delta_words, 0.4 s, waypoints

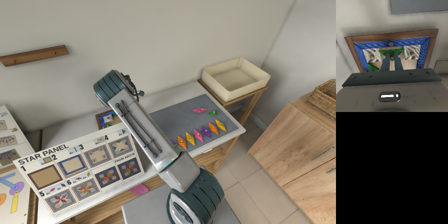R -230 740 640, 0 100 0, 46 0 -89, 11. Base. Camera 798, 0 75 66, 100 0 0

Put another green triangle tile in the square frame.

R left 2 down 21 away 1 tipaway 0 close 11 B500500500
